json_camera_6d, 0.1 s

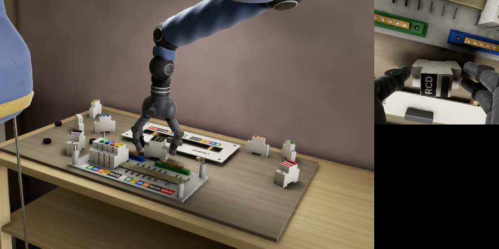R -99 71 1415, -8 94 33, -95 -17 25, 87, tips 0 -55 177, 15 55 178, -15 55 178. Base. Camera 598, 8 -94 -33
{"arm": {"position": [-0.099, 0.071, 1.415], "rotation": [-0.288, 0.298, -0.910, -0.954, -0.169, 0.247], "gripper": 0.087, "thumb": [0.000, -0.055, 0.177], "index": [0.015, 0.055, 0.178], "middle": [-0.015, 0.055, 0.178]}, "base": [0.000, 0.000, 0.000]}

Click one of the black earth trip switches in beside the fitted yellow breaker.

{"arm": {"position": [-0.099, 0.071, 1.415], "rotation": [-0.289, 0.298, -0.910, -0.954, -0.169, 0.247], "gripper": 0.085, "thumb": [0.000, -0.053, 0.177], "index": [0.015, 0.052, 0.178], "middle": [-0.015, 0.052, 0.178]}, "base": [0.000, 0.000, 0.000]}
